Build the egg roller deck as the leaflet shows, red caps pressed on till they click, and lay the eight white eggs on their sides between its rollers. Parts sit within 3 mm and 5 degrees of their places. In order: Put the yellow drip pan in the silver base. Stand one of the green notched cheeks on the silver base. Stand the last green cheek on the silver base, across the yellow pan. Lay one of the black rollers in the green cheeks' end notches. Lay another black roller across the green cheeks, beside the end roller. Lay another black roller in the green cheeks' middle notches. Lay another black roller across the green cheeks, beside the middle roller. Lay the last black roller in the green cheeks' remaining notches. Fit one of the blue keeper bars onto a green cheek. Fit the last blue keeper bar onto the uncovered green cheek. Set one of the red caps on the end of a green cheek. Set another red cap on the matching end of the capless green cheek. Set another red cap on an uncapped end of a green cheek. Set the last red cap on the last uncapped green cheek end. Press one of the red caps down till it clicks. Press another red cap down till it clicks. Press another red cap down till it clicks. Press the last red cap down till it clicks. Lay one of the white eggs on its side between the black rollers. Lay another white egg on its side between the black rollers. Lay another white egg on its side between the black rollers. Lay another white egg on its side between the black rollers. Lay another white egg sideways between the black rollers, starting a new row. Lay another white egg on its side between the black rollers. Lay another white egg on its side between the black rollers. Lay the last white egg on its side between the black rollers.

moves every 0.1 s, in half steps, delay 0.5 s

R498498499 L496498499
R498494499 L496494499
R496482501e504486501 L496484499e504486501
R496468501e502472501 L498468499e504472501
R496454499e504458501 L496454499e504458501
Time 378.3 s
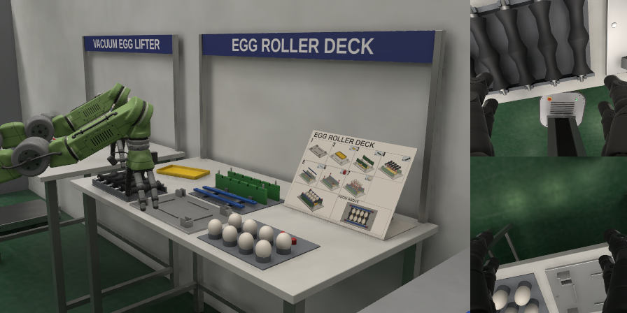C513 R431612593500600500454500589126t518426647i518574647m482574647r482426647e360577579 L392612711500600500546500411126t518574647i518426647m482426647r482574647e325576683

R496448499e504452501 L496448499e504450501
R498448499e504452501 L496450501e503452503
R498452501e504454501 L496452501e503454503
R498452501e504454501 L496452501e503454503
R498454499e504456501 L498454499e504456501
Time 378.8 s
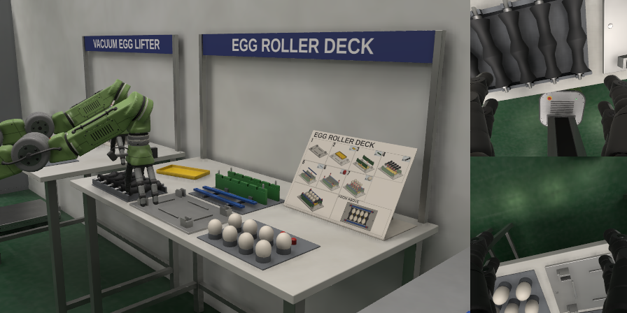C513 R431606593500600500454500589126t518426647i518574647m482574647r482426647e360571579 L393606711500600500546500411126t518574647i518426647m482426647r482574647e325571683

R496454499e504458501 L496454499e504456501
R496454499e504458501 L496454499e502456501
R496454499e504458501 L496454499e504456501
R496458501e504460501 L496458499e504460501
R498462501e504464501 L496462501e503464503
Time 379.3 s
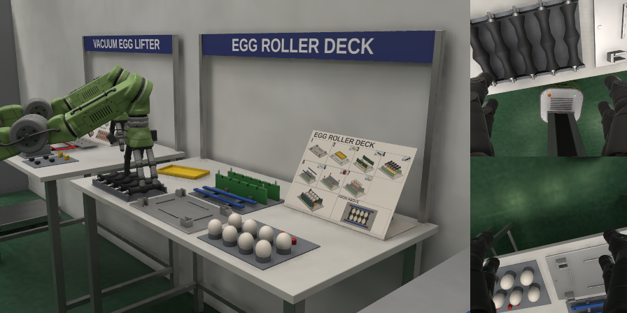C513 R431593593500600500454500589126t518426647i518574647m482574647r482426647e360558579 L393593711500600500546500411126t518574647i518426647m482426647r482574647e326558683

R498472501e503472503 L496472501e502472501
Re501486502 Le502486501
R496496499
hold
L498496499
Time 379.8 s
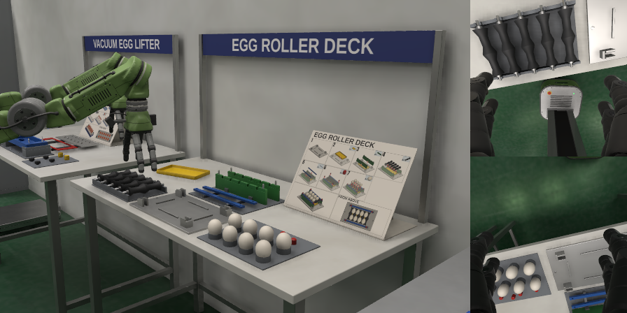C513 R431582593500600500454500589126t518426647i518574647m482574647r482426647e360547579 L392582711500600500546500411126t518574647i518426647m482426647r482574647e325547683

hold
Rt500503500i500498500m500498500r500502500 L493498502500498500500
Rt500508500i500492500m500492500r500508500 L477500516500482500500
Rt500512500i500488500m500488500r500512500 L459504534500464500500
Rt500510500i500489500m500489500r500511500 L440506550500450500500
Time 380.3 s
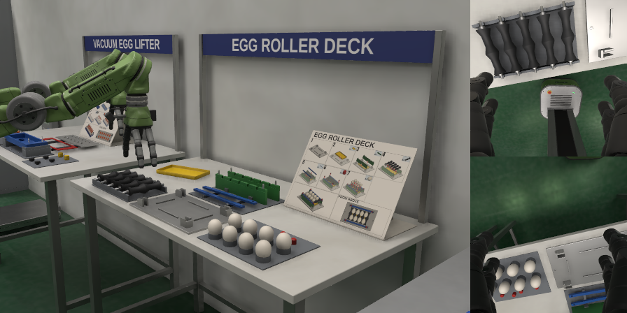C513 R431581593500600500454500589126t518426647i518574647m482574647r482426647e360545579 L393581711500600500546500411126t518574647i518426647m482426647r482574647e325545683

Rt500508500i500489500m500489500r500511500 L427506559500440500500
Rt500506500i500489500m500489500r500511500 L423506561500436500500
Rt500505500i500489500m500489500r500511500 L423506561500434500500
Rt500505500i500489500m500489500r500511500 L423506559499434502500
Rt500507500i500489500m500489500r500511500 L423506559499436502500
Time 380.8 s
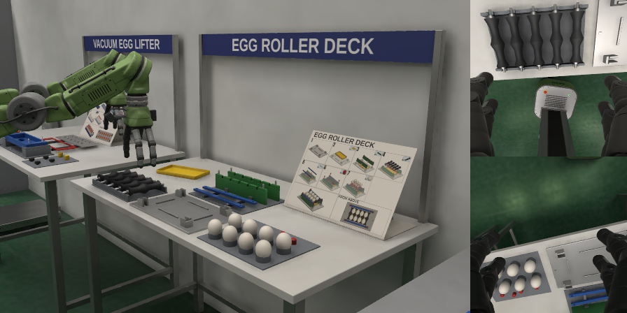C513 R431581593500600500454500589108t518438647i518562647m482562647r482438647e360545579 L386582717500600500565500424126t518574647i518426647m482426647r482574647e320547685

Rt500508500i500489500m500489500r500511500 L425506560499436502500
Rt500509500i500489500m500489500r500511500 L425506560499436502500
Rt500509500i500488500m500488500r500512500 L425506560499436502500
Rt500509500i500488500m500488500r500512500 L424508557502436501500
Rt500508500i500487500m500487500r500513500 L425506560502434501500
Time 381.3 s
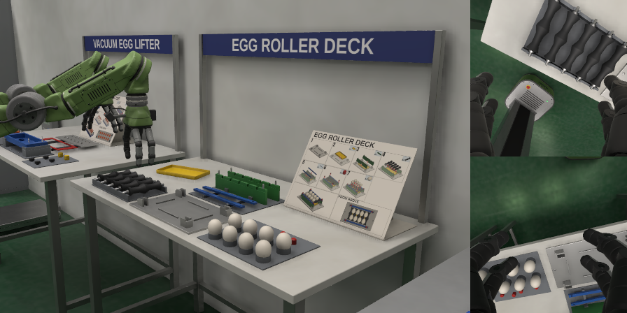C513 R431581593500600500454500589083t518447647i518546647m482546647r482454647e360545579 L366584733501600500596499473126t518574647i518426647m482426647r482574647e308549690

Rt500511500i500494500m500494500r500506500 L426506558499434502500
Rt500512499i500495499m500495499r500505499 L425506560499436502500
Rt500513500 L426506558502438501500
Rt500505498i500488497m500488497r500512497 L426506556502438501500
Rt500501500i500499500m500499500r500501500 L431504553500440500500
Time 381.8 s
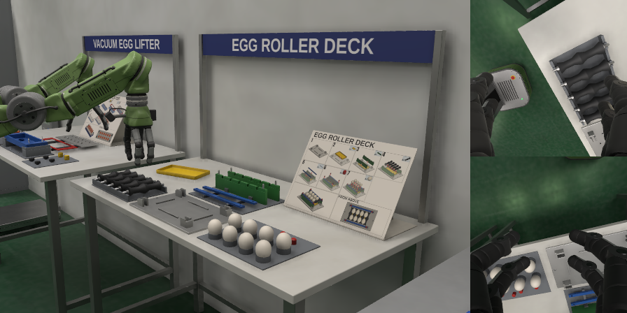C513 R431581593500600500454500589052t518461647i518529647m482529647r482471647e360545579 L347586749501600500595499532126t518574647i518426647m482426647r482574647e298551696

Rt500503500i500498500m500498500r500502500 L441504546499450502500
Rt500511498i500491497m500491497r500509497 L455502533501462502500
Rt500501501i500503501m500503501r500497501 L474500518502478501500
Rt500499500 L491498504
Rt500496501
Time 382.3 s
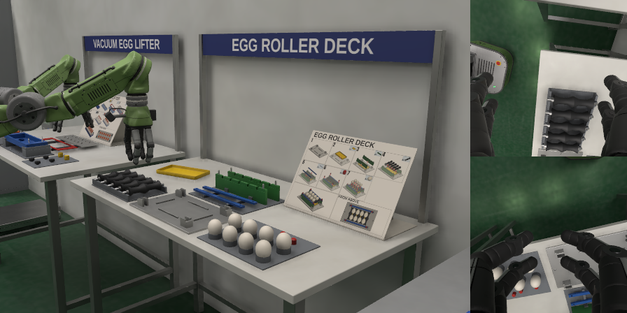C513 R431581593500600500454500589029t518474646i518519645m482519645r482481645e360545579 L328588765500600500562500578126t518574647i518426647m482426647r482574647e291553703

L499498496
Ri500501500m500501500r500499500
hold
L497498497
R497498497
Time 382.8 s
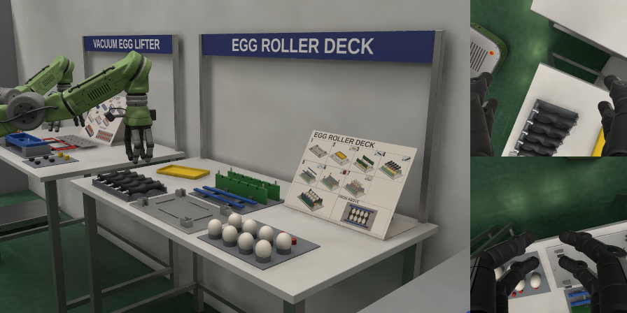C513 R431581594500600500454500589029t518477646i518523647m482523647r482477647e360545579 L322588770500600500547500588126t518574647i518426647m482426647r482574647e289553706

hold
R497498497
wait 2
B501500500
B505499500
L499498498 B511497499
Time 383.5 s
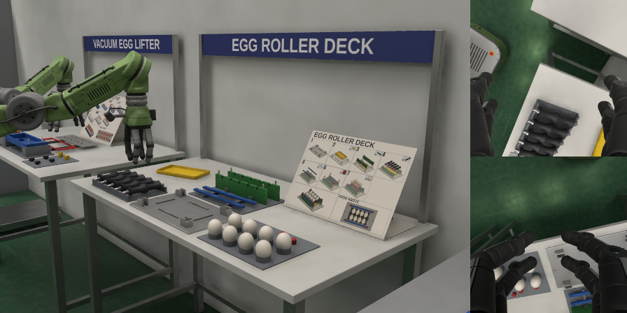C513 R430580593500600500454500589030t518477646i518523647m482523647r482477647e360545579 L322588770500600500547500588126t518574647i518426647m482426647r482574647e289553706

B518495499
B524493499
B529492499
B534490498
B539489497
L497496497 B543488497
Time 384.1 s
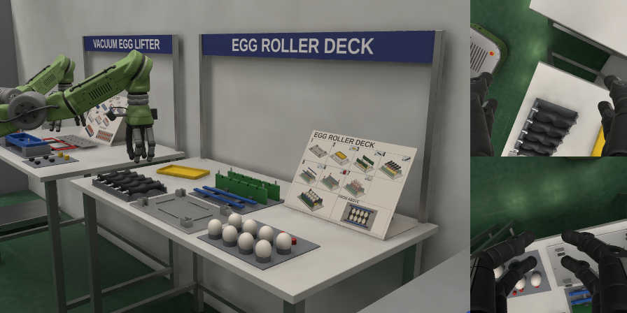C513 R434580594500600500454500589030t518477646i518523647m482523647r482477647e364545580 L326588770500600500547500588126t518574647i518426647m482426647r482574647e293554707

B547487498
B550486498
B553485497
B555485496
B556485497
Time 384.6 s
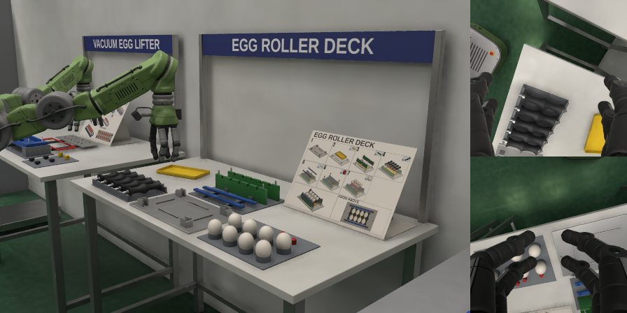C513 R455580597500600500455500589030t518477646i518523647m482523647r482477647e382545583 L349588774500600500548500588126t518574647i518426647m482426647r482574647e313553710

B556484497
B557484497
B556484497
B554485497
B553485497
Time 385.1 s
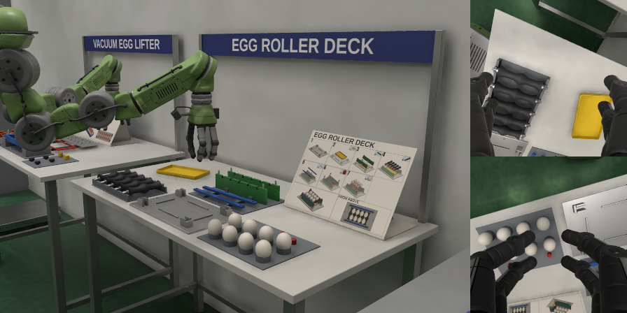C513 R485581601500600500456500590030t518477646i518523647m482523647r482477647e410545588 L380588780500600500549500587126t518574647i518426647m482426647r482574647e342553716

B551486497
B547487497
B543488497
B539489498
B534491498
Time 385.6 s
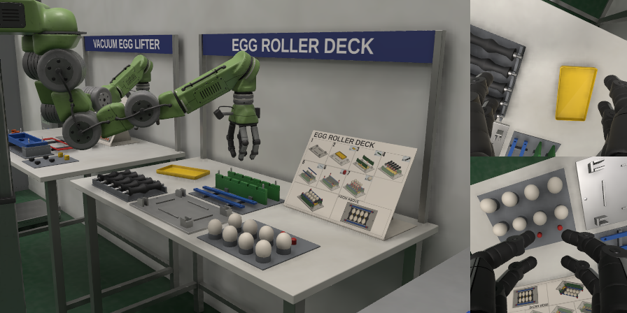C513 R511581604500600500457500590030t518477646i518523647m482523647r482477647e439545592 L408588784500600500550500587126t518574647i518426647m482426647r482574647e372553721

B529492499
B523494499
B517495499
B511497499
hold
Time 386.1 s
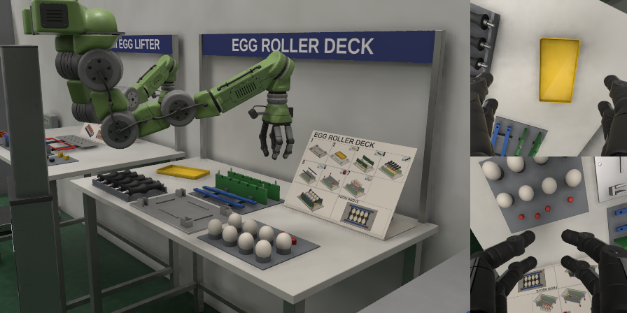C513 R533581607500600500457500590030t518477646i518523647m482523647r482477647e461545596 L432588787500600500550500586126t518574647i518426647m482426647r482574647e396553725

hold
hold
hold
hold
hold
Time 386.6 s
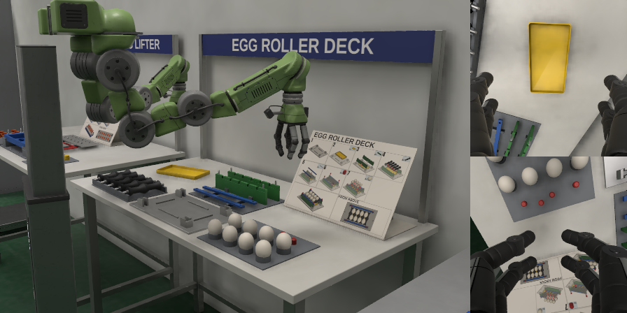C513 R542581608500600500458500591030t518477646i518523647m482523647r482477647e469545597 L441588789500600500551500586126t518574647i518426647m482426647r482574647e404553726

hold
hold
hold
L502520494
L507546490500502500500e502532492
